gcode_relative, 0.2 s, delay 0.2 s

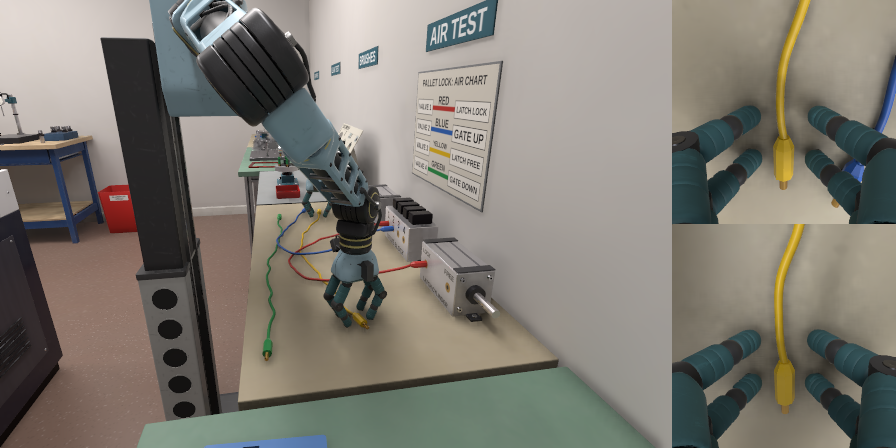R 299 -324 15, 0 0 -100, 96 29 0, 32, tips 19 -24 131, 19 24 131, -19 24 131, -19 -25 131. L 314 326 15, 0 0 -100, -98 21 0, 32, tips 19 24 131, 19 -24 131, -19 -25 131, -19 24 131. Base. Camera 155 -936 418, 16 93 -33, 98 -17 0

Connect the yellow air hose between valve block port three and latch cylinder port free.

T1 G91 G1 X0.0 Y0.0 Z0.0 A0.0 B0.0 C0.0 S18.6
T1 M100 (thumb) 0.0 2.8 0.0
T1 M100 (index) 0.0 -2.1 0.0
T1 M100 (middle) 0.0 -2.5 0.0
T1 M100 (ring) 0.0 2.9 0.0
T2 G91 G1 X0.0 Y0.0 Z0.0 A0.0 B0.0 C0.0 S19.4
T2 M100 (thumb) 0.0 -2.3 0.0
T2 M100 (index) 0.0 2.6 0.0
T2 M100 (middle) 0.0 1.8 0.0
T2 M100 (ring) 0.0 -2.1 0.0
